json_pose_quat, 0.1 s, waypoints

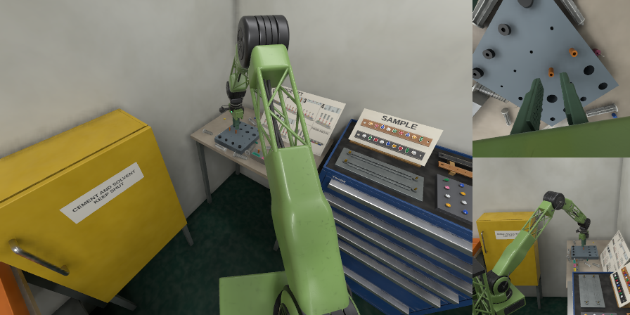R 972 103 73, 0 0 -100, 96 29 0, 27. Base. Head -5 44. Camera 22 188 741, 72 -6 -69, -9 -100 0
{"arm": {"position": [0.972, 0.103, 0.073], "rotation": [0.002, 0.595, 0.804, -0.001], "gripper": 0.027}, "base": [0.000, 0.000, 0.000], "head": [-0.090, 0.768]}

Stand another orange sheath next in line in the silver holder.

{"arm": {"position": [0.972, 0.103, 0.069], "rotation": [0.001, 0.588, 0.809, 0.000]}, "head": [-0.105, 0.769]}
